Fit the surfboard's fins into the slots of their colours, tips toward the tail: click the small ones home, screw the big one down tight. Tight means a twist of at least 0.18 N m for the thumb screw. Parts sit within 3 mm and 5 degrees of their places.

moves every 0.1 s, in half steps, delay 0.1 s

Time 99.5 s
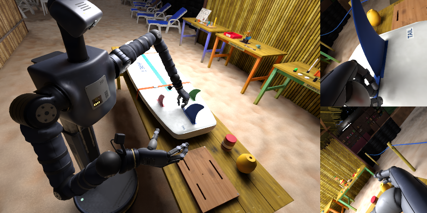C540 R518611342553510584585500447096t515488623i521606624m504606625r487607622l472604602e422670322 L558690487499600499417500556012t514479624i519448620m506457570r490459563l478461558e498578519

R507502502 L508506504i497488501m500500504r500500502
L498502501i500508500r500500502
Li501513499
Li501511499r500501501
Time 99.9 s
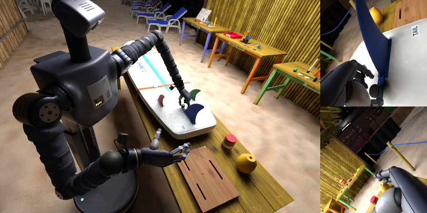C540 R520612342553510584585501447096t515488623i521606624m504606625r487607622l472604602e422670322 L561690488500600499417500555027t515479624i514417626m506457574r490459565l479461560e499578518

Lt500499500
hold
hold
hold
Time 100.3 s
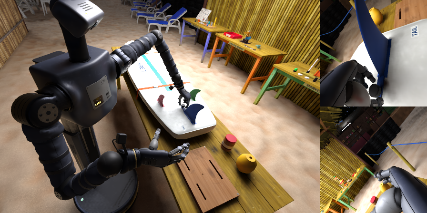C540 R519612342553510584585501447096t515488623i521606624m504606625r487607622l472604602e421670322 L561690488500600499416500555022t515479624i515427626m506457574r490460566l479461560e498578518

hold
hold
hold
L503498503502488499500
